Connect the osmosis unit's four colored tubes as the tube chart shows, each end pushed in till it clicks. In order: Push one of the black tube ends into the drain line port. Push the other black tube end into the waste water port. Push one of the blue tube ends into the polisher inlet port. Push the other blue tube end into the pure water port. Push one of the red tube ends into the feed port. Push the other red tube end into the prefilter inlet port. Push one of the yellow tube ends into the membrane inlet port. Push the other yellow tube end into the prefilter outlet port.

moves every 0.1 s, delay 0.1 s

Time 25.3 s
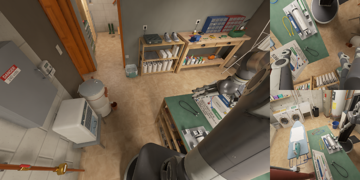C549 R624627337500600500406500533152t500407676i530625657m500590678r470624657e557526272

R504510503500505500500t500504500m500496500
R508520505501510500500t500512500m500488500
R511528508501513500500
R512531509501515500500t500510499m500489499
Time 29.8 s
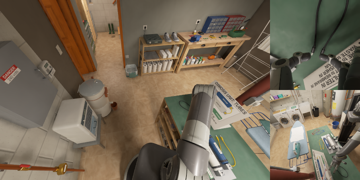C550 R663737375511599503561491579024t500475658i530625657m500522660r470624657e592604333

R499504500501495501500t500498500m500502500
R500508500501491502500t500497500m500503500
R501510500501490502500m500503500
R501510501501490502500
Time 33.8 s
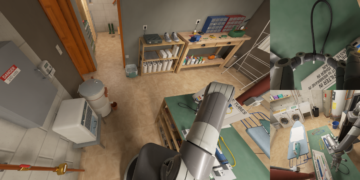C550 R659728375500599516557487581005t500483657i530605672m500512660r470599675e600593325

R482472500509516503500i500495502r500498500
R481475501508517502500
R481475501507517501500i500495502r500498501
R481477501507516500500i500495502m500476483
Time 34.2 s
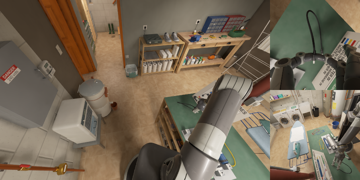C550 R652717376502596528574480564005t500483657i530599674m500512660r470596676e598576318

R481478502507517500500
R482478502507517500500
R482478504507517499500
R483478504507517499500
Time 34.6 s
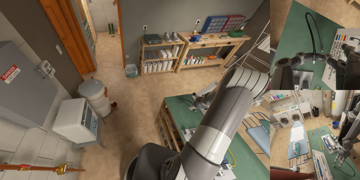C550 R643705377512592538589473537005t500483657i530595676m500512660r470595676e593563312

R485480505507515500500
R488483504506513500500
R490485504505511500500
R490484505506511501500
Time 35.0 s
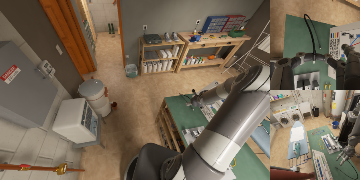C550 R637697379522588542594470513005t500483657i530595676m500512660r470595677e594554302

R490480508509513502500e523497470
R491478509511515502500
R491479509511515502500
R493482507512514502500
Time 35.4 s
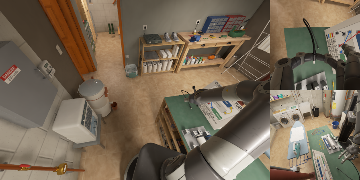C549 R633689382529583547595471492005t500483657i530595676m500512660r470595677e603553291

R494485504512514502500
R495487501512514501500
R495489498512514500500
R494491494511515500500
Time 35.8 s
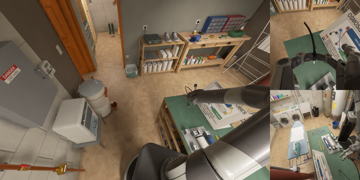C550 R630681384540574554590478463005t500483657i530595676m500512660r470595677e608553284

R494493490511515500500
R494495487510515499500
R494497485510516498500e503507508
R493499483509517497500e501508513
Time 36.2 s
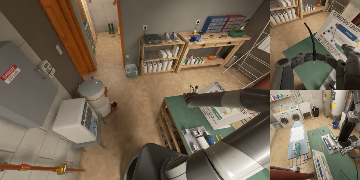C550 R628677379553565555579485441005t500483657i530595676m500512660r470595677e610555283

R493500481508517496500
R493500479507517495500
R492501476506518495500
R492503475505518495500
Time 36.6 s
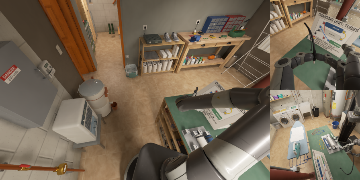C550 R625677370569555547561490421005t500483657i530595676m500512660r470595677e609557289

R492503474505518495500e486509529
R492504473504518495500e484510530
R491504472503519494500e480510532
R491504472503519494500
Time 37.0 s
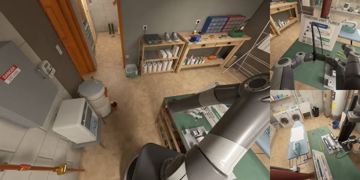C549 R622677358583547531538494408005t500483657i530595676m500512660r470595677e603560300

R491505471503519494500
R492505470502519494500
R491505470501519493500e474511529
R491506470501519493500e475513527
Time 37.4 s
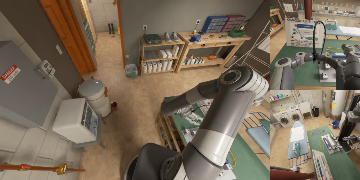C550 R618679345592539509511497401005t500483657i530595676m500512660r470595677e593563312

R491507469500520494500e475512524
R491507468500520494500e477514522
R491507469500519494500e480513519
R491507471499517495500e483513516
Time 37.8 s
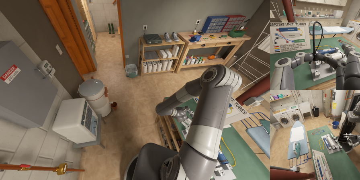C550 R614681331594530484484499401005t500483657i530595676m500512660r470595677e583568322

R492507473499516495500e486513514
R493508476499515496500e489514512
R494510479499513497500e493514511
R496509485499509498500e496511508
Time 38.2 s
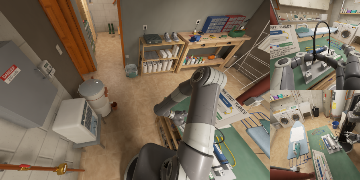C550 R611684320590524464462500407005t500483657i530595676m500512660r470595677e577574328

Re498506504
hold
hold
hold
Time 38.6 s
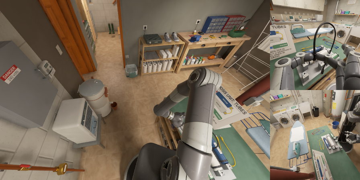C550 R610686317588522459458500409005t500483657i530595676m500512660r470595677e576577330

hold
hold
hold
hold
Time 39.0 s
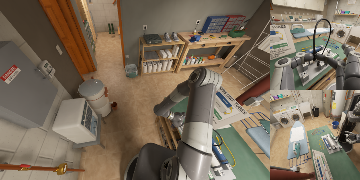C550 R610686317588523458457500410005t500483657i530595676m500512660r470595677e576577330

hold
hold
hold
hold
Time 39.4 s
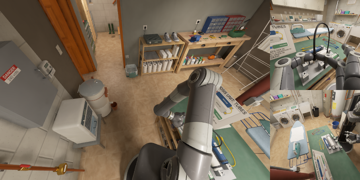C550 R610686317588523458457500410005t500483657i530595676m500512660r470595677e576577330

hold
hold
hold
hold
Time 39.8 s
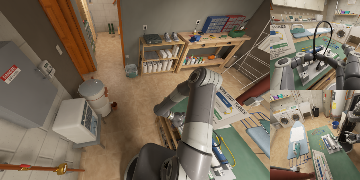C550 R610686317588523458457500410005t500483657i530595676m500512660r470595677e576577330

Rt500515492m500475482
hold
hold
hold
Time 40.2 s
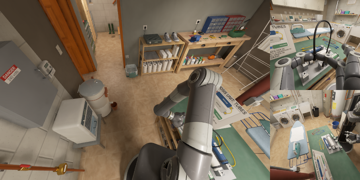C550 R610686317588523458457500410005t500483657i530595676m500512660r470595677e576577330

hold
hold
hold
hold
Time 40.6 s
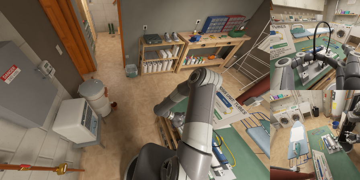C550 R610686317588523458457500410005t500483658i530595676m500512660r470595677e576577330

hold
hold
hold
hold
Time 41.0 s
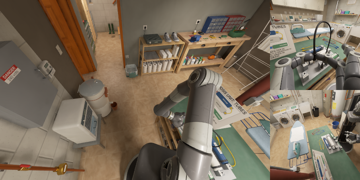C550 R610686317588523458457500410005t500483658i530595676m500512660r470595677e576577330

hold
hold
hold
hold
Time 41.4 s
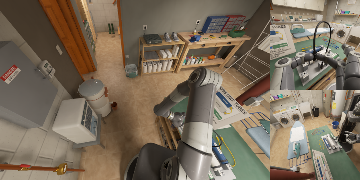C550 R610686317588523458457500410005t500483658i530595676m500512660r470595677e576577330

hold
R498511501500502499500
R496522503500504499500e500523511
R498530505499505500500e503531512
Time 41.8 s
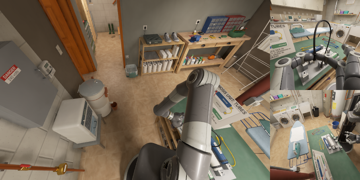C549 R609690317587522456455500411005t500483658i530595676m500512660r470595677e576579332

R504535506499506500500e504535512
R510538504499506498500e505541512
R514538504498505497500e505544510
R516535506497503495500e501545509
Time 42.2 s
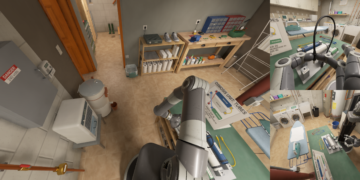C550 R612705319583519448447499415005t500483658i530595676m500512660r470595677e577595337

R516530508496502493500e496545508
R514524509496502493500
R513519510496502493500
R512514509496501494500
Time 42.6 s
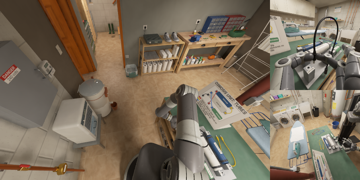C550 R618717323582506443443500418005t500483658i530595676m500512660r470595677e575615341

R510511507497500496500
R506506504498500498500
hold
hold
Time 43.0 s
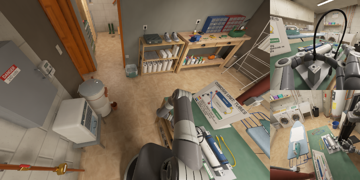C550 R622721325581499442442499419005t500483658i530595676m500512660r470595677e572626342

hold
hold
hold
hold
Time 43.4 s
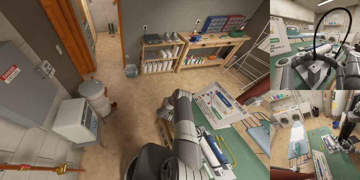C550 R622721325581499442442499419005t500483658i530595676m500512660r470595677e572626342

hold
R499505501
R498509501
R499508501t500514492m500475480
